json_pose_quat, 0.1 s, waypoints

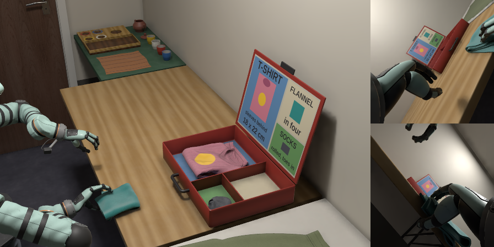R 520 -60 780, 86 0 -51, 50 14 85, 62, tips 13 2 104, 17 76 105, 3 77 105. L 527 127 877, 50 0 -86, -81 34 -47, 22, tips 13 -22 104, 18 -57 106, 3 -57 105. Base. Camera 291 -1420 1882, 32 80 -51, 92 -38 -2
{"right": {"position": [0.520, -0.060, 0.780], "rotation": [0.374, 0.568, 0.657, 0.326], "gripper": 0.062, "thumb": [0.013, 0.002, 0.104], "index": [0.017, 0.076, 0.105], "middle": [0.003, 0.077, 0.105]}, "left": {"position": [0.527, 0.127, 0.877], "rotation": [0.215, -0.553, 0.791, -0.149], "gripper": 0.022, "thumb": [0.013, -0.022, 0.104], "index": [0.018, -0.057, 0.106], "middle": [0.003, -0.057, 0.105]}, "base": [0.000, 0.000, 0.000]}

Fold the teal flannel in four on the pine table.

{"right": {"position": [0.518, -0.060, 0.783], "rotation": [0.370, 0.570, 0.659, 0.322], "gripper": 0.048, "thumb": [0.013, 0.010, 0.104], "index": [0.017, 0.068, 0.105], "middle": [0.003, 0.071, 0.105]}, "left": {"position": [0.527, 0.128, 0.877], "rotation": [0.218, -0.554, 0.789, -0.151], "gripper": 0.023, "thumb": [0.013, -0.021, 0.104], "middle": [0.003, -0.058, 0.105]}}
